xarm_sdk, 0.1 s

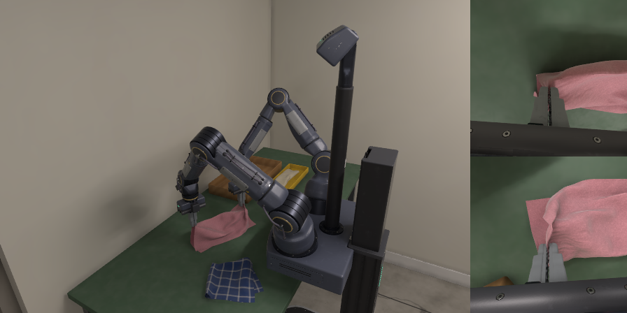R 412 -89 104, 0 0 -100, 42 91 -1, 2. L 518 144 103, 0 0 -100, -41 -91 0, 2. Base. Camera -254 1048 922, 48 -78 -40, -86 -51 -4
right.set_servo_cartesian([412.0, -89.2, 103.5, -179.7, 0.0, 155.3])
right.set_gripper_position(14)
left.set_servo_cartesian([518.4, 144.2, 103.0, 179.9, 0.2, -24.3])
left.set_gripper_position(14)
base.move(0.0, 0.0, 0.0)

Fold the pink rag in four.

right.set_servo_cartesian([441.9, -103.9, 75.7, -179.8, 0.3, 155.1])
right.set_gripper_position(0)
left.set_servo_cartesian([548.2, 130.2, 76.2, 180.0, -0.1, -24.4])
left.set_gripper_position(0)
